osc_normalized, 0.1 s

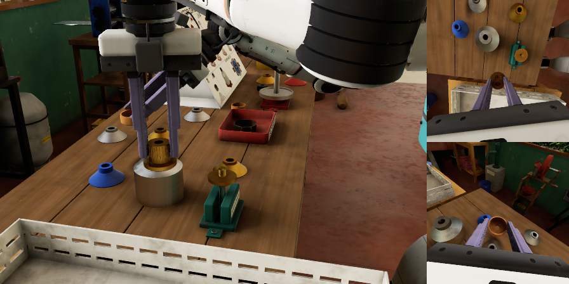R 684 -141 115, 70 37 -61, 47 -88 1, 53. L 568 124 159, 0 0 -100, -99 -14 0, 32. Base. Camera 422 683 416, 11 -91 -40, -99 -11 -1

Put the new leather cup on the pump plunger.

[-0.139, 0.038, 0.026, 0.007, 0.000, 0.070, 0.23, 0.000, 0.000, 0.000, 0.000, 0.000, 0.000, 1.00, 0.000, 0.000, 0.000]
